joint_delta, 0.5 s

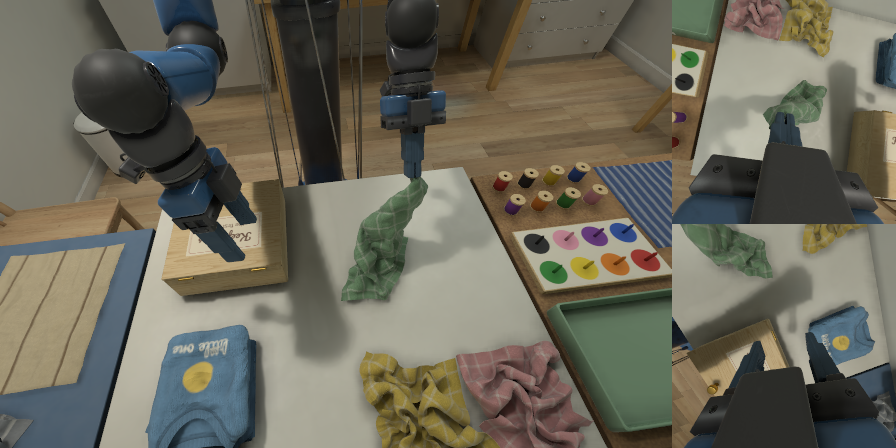R joints -2 17 98 13 -107 -73, 553 -150 232, 13 23 -97, 98 -19 9, 60. L joints -17 -13 126 -9 -82 16, 450 141 219, 53 0 -85, 0 -100 0, 2. Torso joints 796. Base. Camera 826 -25 609, -58 4 -81, 12 99 -4

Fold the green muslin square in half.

L569414449539614449498 B500500500
